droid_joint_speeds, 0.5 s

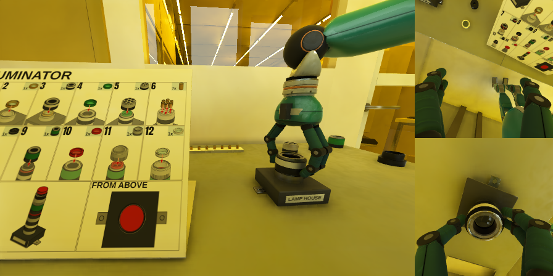R joints 81 94 -68 124 95 -79 -135, 386 -329 69, 0 0 -100, -100 -8 1, 61, tips 0 -40 146, 12 38 146, -12 38 147. L joints 114 105 -60 124 -65 100 -41, 361 329 307, 24 0 -97, 0 -100 0, 126, tips 0 75 145, 12 -74 147, -12 -74 147. Torso joints 450. Base. Camera 191 -38 194, 89 -39 -22, -40 -91 0

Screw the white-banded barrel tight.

[-0.02, -0.01, 0.02, -0.01, 0.00, -0.01, -0.43, 0.52, 0.000, 0.000, 0.000, 0.000, 0.000, 0.000, 0.000, 0.000, 0.000, 0.00, 0.00, 0.00, 0.00, 0.00, 0.00, 0.00, 0.00, 0.000, 0.000, 0.000, 0.000, 0.000, 0.000, 0.000, 0.000, 0.000, 0.000, 0.000, 0.000, 0.000]
